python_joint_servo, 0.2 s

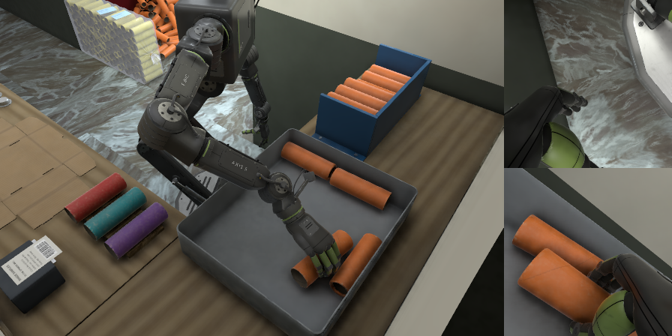R joints 79 91 -110 96 20 -31 90, 438 -595 834, 22 -12 -97, 82 -52 25, 47, tips 16 16 124, 21 78 125, 4 78 125, -12 78 122, -28 78 109. L joints -7 15 -25 27 11 -24 15, 36 343 355, -68 15 -72, -74 -9 67, 96, tips 15 12 123, 21 -106 124, 4 -106 125, -13 -107 122, -28 -104 102. Torso joints 402. Base. Camera 397 -1139 1685, -17 68 -71, 97 23 -1
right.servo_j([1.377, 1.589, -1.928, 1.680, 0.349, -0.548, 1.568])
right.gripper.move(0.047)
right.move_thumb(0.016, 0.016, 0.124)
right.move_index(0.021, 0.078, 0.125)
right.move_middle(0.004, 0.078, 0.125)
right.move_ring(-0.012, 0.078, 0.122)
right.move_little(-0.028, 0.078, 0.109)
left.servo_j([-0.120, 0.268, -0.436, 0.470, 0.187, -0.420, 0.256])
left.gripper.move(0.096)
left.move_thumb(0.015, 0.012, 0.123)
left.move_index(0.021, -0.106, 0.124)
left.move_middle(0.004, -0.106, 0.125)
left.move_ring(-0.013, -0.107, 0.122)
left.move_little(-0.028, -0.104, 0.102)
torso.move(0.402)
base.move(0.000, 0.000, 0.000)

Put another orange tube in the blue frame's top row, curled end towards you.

right.servo_j([1.412, 1.639, -1.844, 1.761, 0.527, -0.599, 1.340])
right.gripper.move(0.032)
right.move_thumb(0.014, 0.025, 0.123)
right.move_index(0.021, 0.072, 0.125)
right.move_middle(0.004, 0.075, 0.125)
right.move_ring(-0.012, 0.075, 0.122)
right.move_little(-0.027, 0.078, 0.109)
left.servo_j([-0.118, 0.268, -0.437, 0.467, 0.191, -0.417, 0.253])
